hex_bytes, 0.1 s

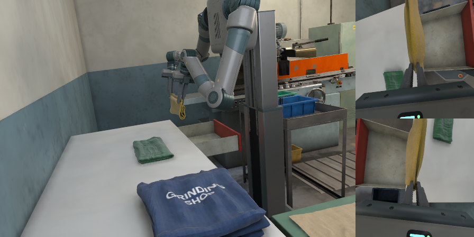R -77 271 1815, -15 94 -30, -96 -22 -20, 10. L -16 272 1557, -27 94 20, 94 22 26, 11. Base. Camera 1287, -3 23 97, 99 11 0

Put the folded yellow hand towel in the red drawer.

8037B27EB800800800F368058527ED80C7FA807F21800800800
